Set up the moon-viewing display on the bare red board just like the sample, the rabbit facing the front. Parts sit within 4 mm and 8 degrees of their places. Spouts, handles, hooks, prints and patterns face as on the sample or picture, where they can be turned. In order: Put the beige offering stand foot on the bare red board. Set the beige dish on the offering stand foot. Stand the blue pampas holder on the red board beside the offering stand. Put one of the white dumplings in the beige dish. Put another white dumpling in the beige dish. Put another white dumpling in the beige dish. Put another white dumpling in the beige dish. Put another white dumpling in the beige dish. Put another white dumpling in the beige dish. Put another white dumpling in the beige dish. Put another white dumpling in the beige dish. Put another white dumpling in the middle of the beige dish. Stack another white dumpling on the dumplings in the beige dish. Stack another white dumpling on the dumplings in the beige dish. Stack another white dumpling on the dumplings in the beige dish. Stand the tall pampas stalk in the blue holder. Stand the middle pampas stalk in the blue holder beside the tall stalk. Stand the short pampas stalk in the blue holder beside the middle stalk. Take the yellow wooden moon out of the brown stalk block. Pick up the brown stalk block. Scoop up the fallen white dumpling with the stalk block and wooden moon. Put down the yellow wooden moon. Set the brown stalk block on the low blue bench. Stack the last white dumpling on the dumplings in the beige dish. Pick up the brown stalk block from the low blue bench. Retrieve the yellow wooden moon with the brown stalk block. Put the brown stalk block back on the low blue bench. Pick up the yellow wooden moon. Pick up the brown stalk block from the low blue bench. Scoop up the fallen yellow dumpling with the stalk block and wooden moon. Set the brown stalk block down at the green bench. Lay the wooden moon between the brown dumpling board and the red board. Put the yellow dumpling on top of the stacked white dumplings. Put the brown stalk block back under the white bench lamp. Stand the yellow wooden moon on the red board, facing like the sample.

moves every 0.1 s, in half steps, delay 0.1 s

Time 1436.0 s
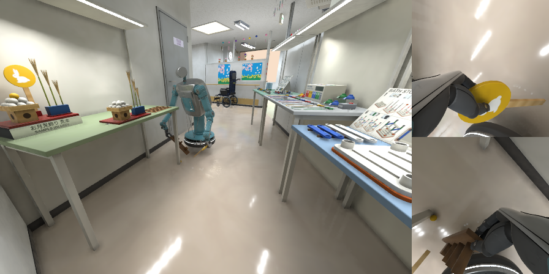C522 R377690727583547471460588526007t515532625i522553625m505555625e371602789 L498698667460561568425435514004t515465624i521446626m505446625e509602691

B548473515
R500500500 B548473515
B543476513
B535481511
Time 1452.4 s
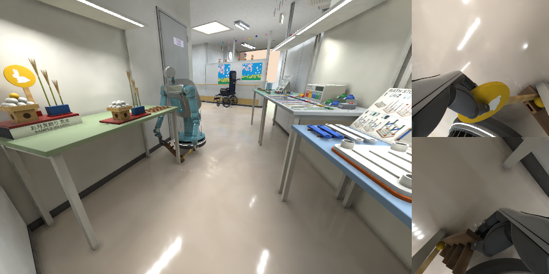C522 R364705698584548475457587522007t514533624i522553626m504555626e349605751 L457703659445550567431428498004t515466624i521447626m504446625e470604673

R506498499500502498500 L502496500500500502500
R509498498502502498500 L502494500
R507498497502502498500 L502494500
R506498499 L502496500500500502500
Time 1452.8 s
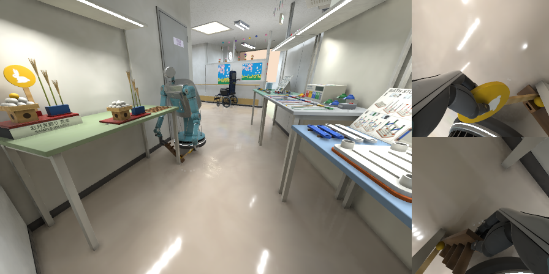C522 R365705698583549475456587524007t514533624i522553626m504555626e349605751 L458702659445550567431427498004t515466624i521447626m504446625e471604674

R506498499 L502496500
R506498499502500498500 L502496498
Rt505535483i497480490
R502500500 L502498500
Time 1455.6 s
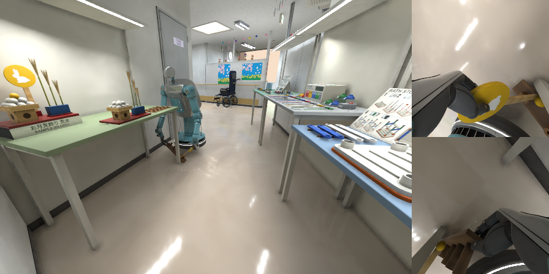C522 R371704696583550475456585528007t514532625i523552625m504555626e352605750 L459698659444549567434425498004t515466624i521447626m504446625e475604678

R509498498500498500500 L500492500
R509500498 L502494500502500502500
R509500498 L502494500
R507498497 L502494498
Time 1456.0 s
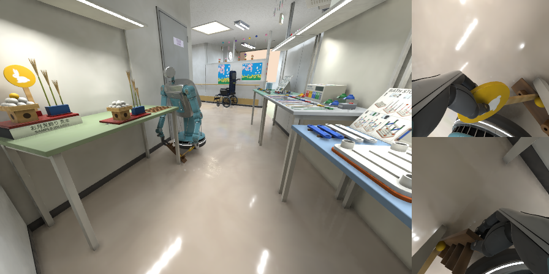C522 R372704695582551476456585528007t514532625i523552625m504555625e353605750 L459696659443548567434425498004t515466624i521447626m504446625e476604679

R507498497500500498500 L500496500
L500498500
hold
hold
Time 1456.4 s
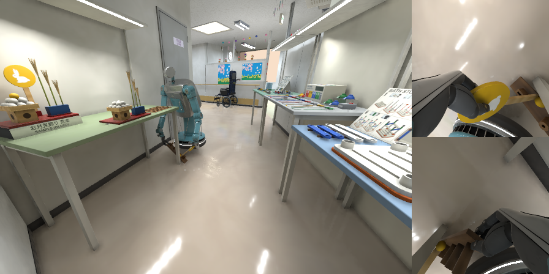C522 R374704695583551476456585528007t514532625i523552625m504555625e354605750 L459696659443548567434425498004t515466624i521447626m504446625e476604680

L500498500
R502498498 L500496500
R507498497500500500500 L500494500
R509498498 L500492500
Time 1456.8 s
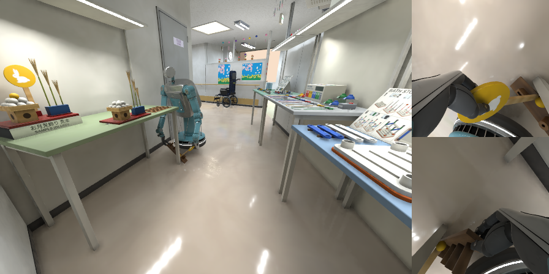C522 R374704695583551476456585528007t514532625i523552625m504555625e354605750 L459695659443548567434425498004t515466624i521447626m504446625e476604680

R509498498502498500500 L500492500
R509498498 L500492500
R509498496 L500494500500502500500
R509498498 L500494500
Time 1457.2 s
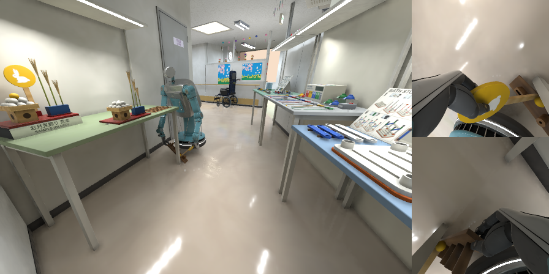C522 R375704694582552477455584528007t514532625i523552625m504555625e355605749 L459694658443548567434425498004t515466624i521447626m504446625e477603681

R507498497i497479490m501489495 L500494500
R506498499500498500500 L500494500
Lt500484494m500503499
hold
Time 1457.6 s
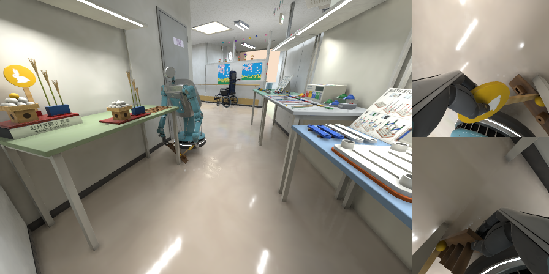C522 R377704694582552477454584528007t514533625i520553626m504555626e355605749 L459692659444548567434425499004t515466624i521447626m504446625e478603682

hold
hold
L500498498
R502498498498498500500 L500496498
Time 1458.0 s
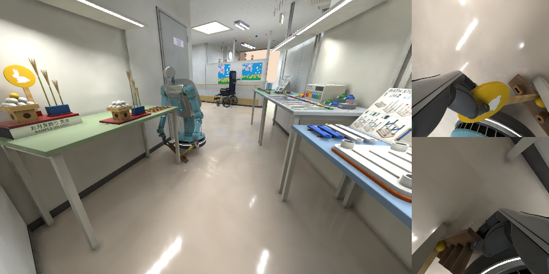C522 R377704694582553478454584528007t514533625i520553626m504555626e355605749 L459692659444548567434425499004t515465624i521447626m504446625e478603682

R502498498498496500500
R502496498498496500500 L500496500500498500500
R502496498498496500500 L500494500
R504496499498496502500 L500494500
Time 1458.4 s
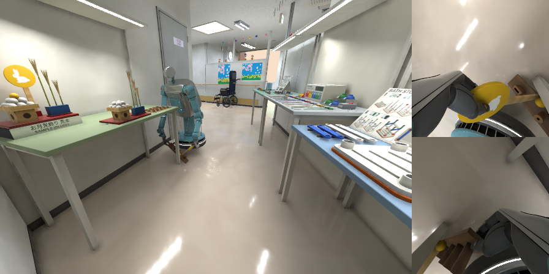C522 R378704694582553478453584526007t514533625i520553626m504555626e356605749 L459692658444548567434425499004t515465624i521447626m504446625e478603682

L502496500500500502500
R502498498498498500500 L502496500
R502498500
R502498500
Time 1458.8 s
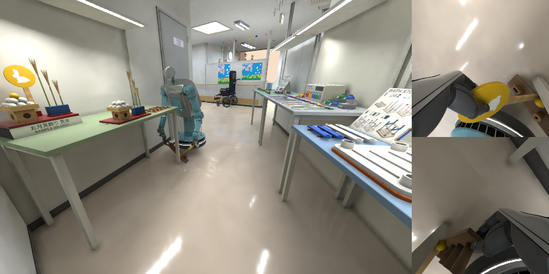C522 R378703693582554479451584524007t514533625i520553626m504555626e356605750 L459691658443548567434425499004t515465624i521447626m504446625e479603683

R500500500500498498500
R500500500
hold
hold
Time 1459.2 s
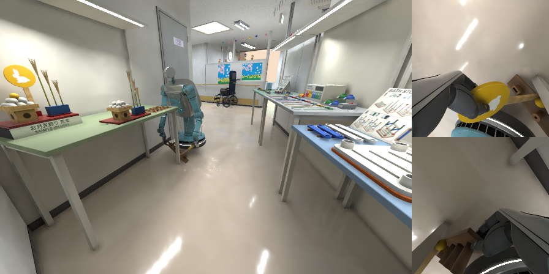C522 R378703693582553480451584524007t514533625i520553626m504555626e356605750 L459691658443548567434425498004t515465624i521447626m504446625e479603683

R502498500500500500500 L498498498
R502498498t505535483i499479490m501490495 L498496498
R504498499 L500494500
R507496497 L502494500502500500500
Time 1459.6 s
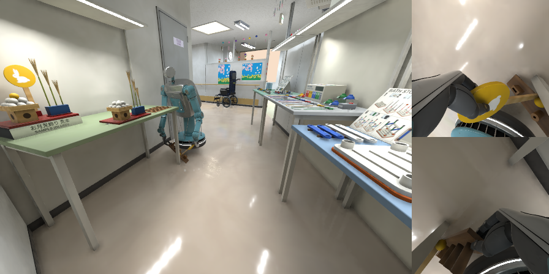C522 R379703693582554480451584523007t514533625i520553626m504555626e356606750 L459690658443548567434425499004t515465624i521447626m504446625e479603683

R509496498498498500500 L500492500
R509498498 L498492498
R507498497 L500492500
R507496497 L500494500502502500500
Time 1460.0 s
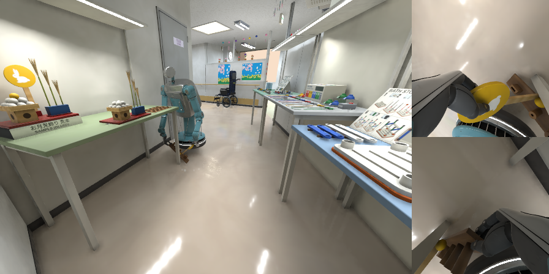C522 R380703693582554480450584523007t515532625i523553626m504555626e357606750 L459689658443548567434425498004t515465624i521447626m504446625e479603683

R507496497 L500494500
hold
Ri497478489
hold
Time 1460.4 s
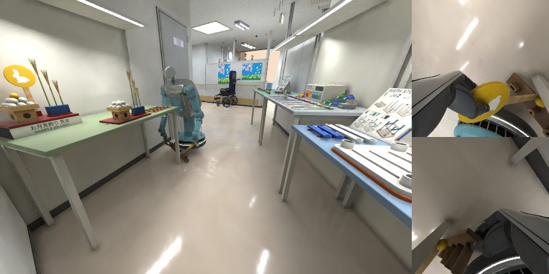C522 R381702692582554480450584523007t515532625i523553626m504555626e357606750 L459688658444547568434425498004t515465624i521447626m504446625e480603684

hold
Ri499479489 L500498500
R502500498
R502500498498502498500
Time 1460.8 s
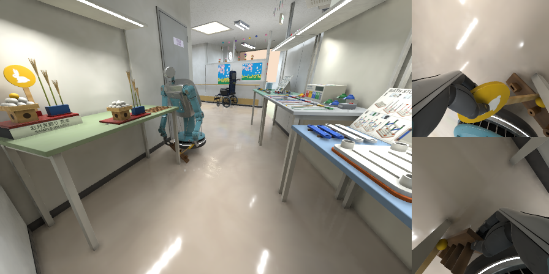C522 R381702692582554480450584522007t514532624i520553626m504555626e357606750 L459688658444547568434425498004t515465624i521447626m504446625e480603684

R502500498 L500498502
R502500500500502498500
R504500499500502498500
R504500499 L500498500
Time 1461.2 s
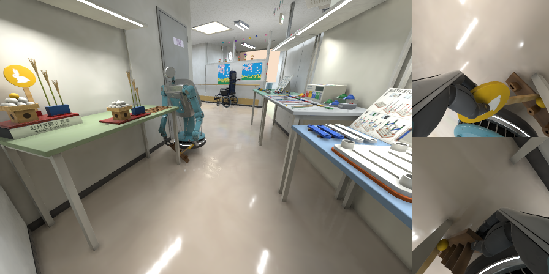C522 R382703692582554479451584523007t514532624i520553625m504555626e358606750 L459687658444547568434425498004t515465624i521447626m504446625e480603684

R504500499498502498500
hold
R502500500500502498500 L500498502
R500500500500502498500 Lt499484495i499511496m501504498
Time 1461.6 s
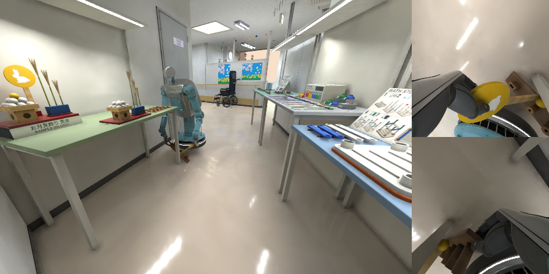C522 R383703692582553478451584523007t514532624i520553625m504555625e358606750 L459687658444547568434425498004t515465624i521447626m504446625e480603684

hold
hold
hold
R502498500
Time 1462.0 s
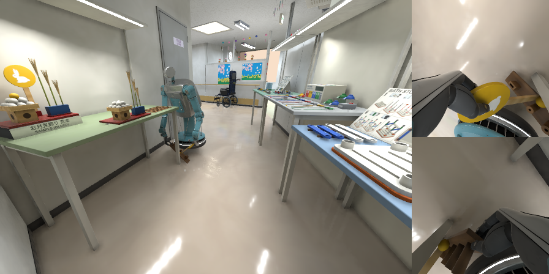C522 R383703692582553477452584524007t514532624i520553625m504555625e358606750 L459687658444547568434425498004t514466625i520447626m504446625e480603684

R502498498 L502498498
R504498499 L502494498500498502500
R507498497 L502494500
R508498500 L500494500
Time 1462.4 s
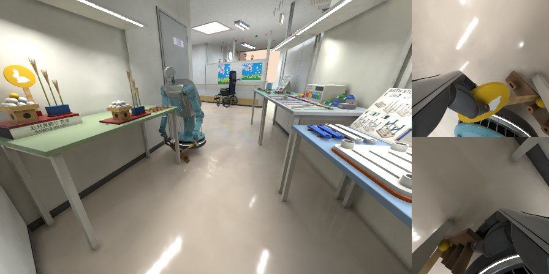C522 R383703691582553477452584524007t514532624i520553625m504555625e359606750 L459686658443547568435424498004t514466625i520447626m504446625e480603685

R506500499498502498500 L500494500
R507498497 L502494500
R507498497e498500500 L502494500
R507498497e496500499 L500494498500500500500
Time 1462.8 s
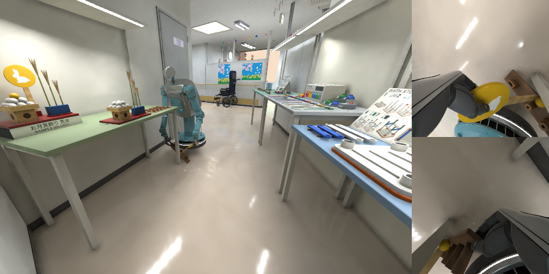C522 R384703691582553476452585524007t514532624i520553625m504555625e359606750 L460685658443547567435424498004t514466625i520447626m504446625e481602685

Re498500500
L500498500
hold
hold
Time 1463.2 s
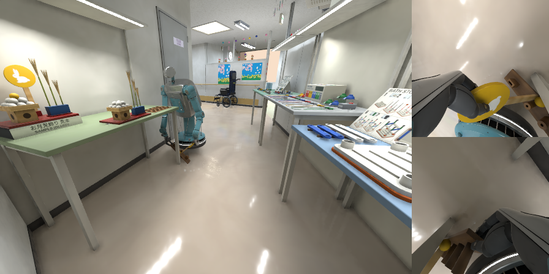C522 R385702691582553476452585524007t514532624i520553625m504555625e359606750 L460684658443547567435424498004t514466625i520447626m504446625e481602686

R502498500 L500498500
R504498499 L500496500500498500500
R506500499 L500494500
R509500498 L500494500
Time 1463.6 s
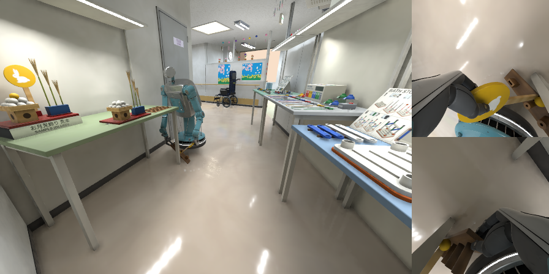C522 R386702691582553476452585524007t514532624i520553625m504555625e359606750 L460684658443547567435424497004t514466625i520447626m504446625e481602686

R509498498 L500494500
R509498498e496500499 L502492500
R507498497e492498498 L502492500500498502500
R505498497e493498496 L500492500
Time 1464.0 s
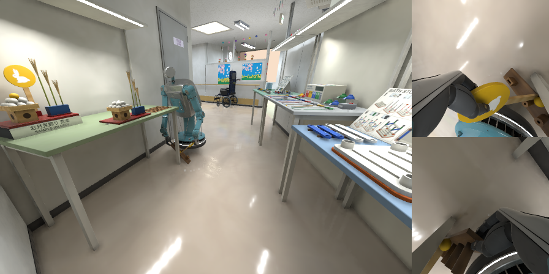C522 R387702690582553476452585524007t514532624i520553625m504555625e360606749 L460683658443547567434424497004t514466625i520447626m504446625e482602687

R505498497e496498497
R504498499i499480491e498500500 L500496500502500500500
hold
hold
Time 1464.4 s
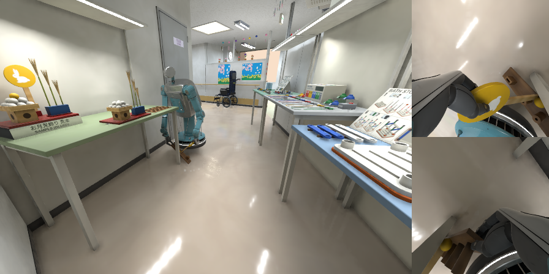C522 R388702690582553476452585524007t514532624i520553625m504555625e359605749 L460681658442547566435424496004t514466625i520447626m504446625e482602687

hold
R502500500 L500498500
L500496500
R504498499 L500494500
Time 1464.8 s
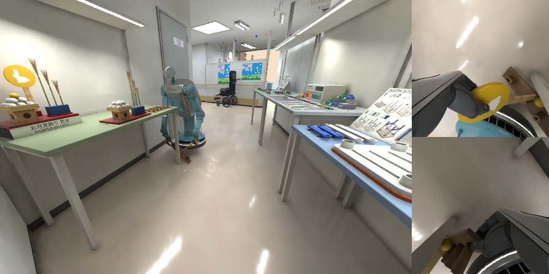C522 R389702690582553476452585524007t514532624i520553626m504555626e359605749 L460681658442547567435424496004t514466625i520447626m504446625e482602687

R507498497 L500494500500500502500t501483494i500510496m500503499
R509498498498498500500 L500494500
R507498497 L500494500
R507498497e493498495 L500492500
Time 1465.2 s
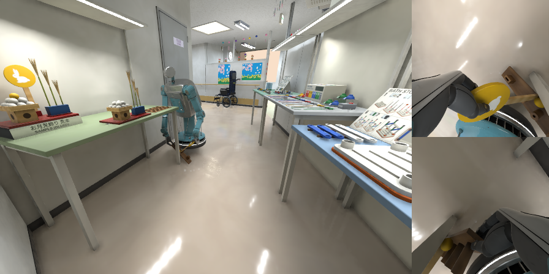C522 R390702689582553477452585523007t514533624i520553626m504555626e360605748 L460680658442546566435424497004t515466625i521447626m504446625e483602688

R507498497e489498492 L502492500
Re493498495 L500494500500500502500
R502498498
L500498500
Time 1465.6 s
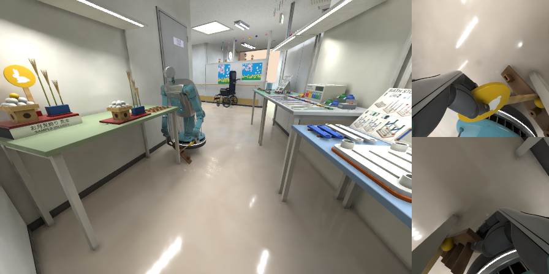C522 R391702689582553477452585523007t514533624i520553626m504555626e359605748 L460679658441546566436424497004t515466625i522447626m504446625e483601688

hold
R500498500500498498500
L500500500
hold
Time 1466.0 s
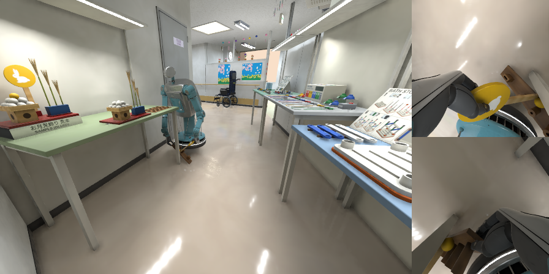C522 R391702689582553477452584523007t514532624i520553626m504555626e359605747 L460678658441546566436423497004t515466625i522447626m504446625e483601689

hold
R502500500
R504500501 L500498500502500500500
R504498499 L500496498
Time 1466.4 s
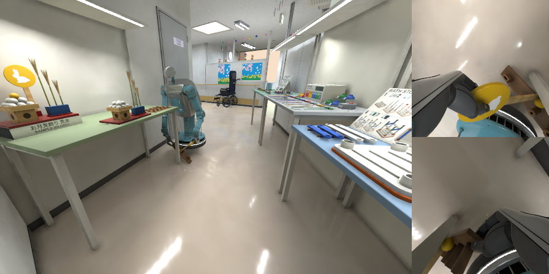C522 R391702689582553478451584523007t514532624i520553626m504555626e359605747 L460678658441546566436423497004t515466625i522447626m504446625e483601689

R506498499 L500496498502500500500
R507498497e495500497 L500494500
R507498497e491500496 L502494500502500500500
R505498497
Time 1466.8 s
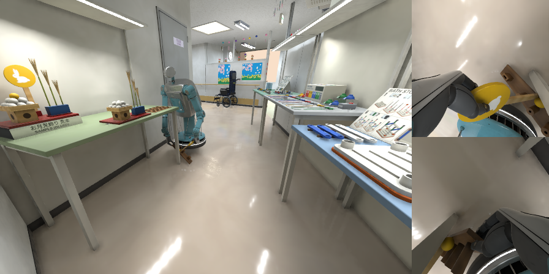C522 R393702689582553478452585522007t514532624i520553626m504555626e359605747 L460678658441545567436423496004t515466625i522447626m504446625e483601688

R504498499 L500496498502500500500
R504498499 L500496498
L500496500502500500500
L500498500
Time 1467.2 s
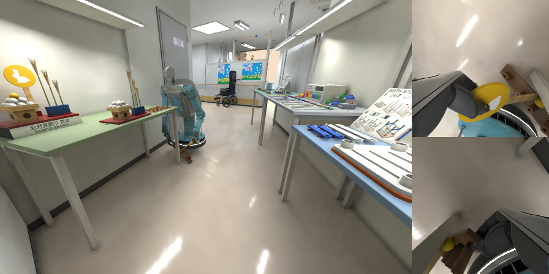C522 R393702688582553477451584523007t514532624i520553626m504555625e358605746 L460677658441545568436424495004t515466625i522447626m504446625e484601688

R502500500
hold
hold
L500498500
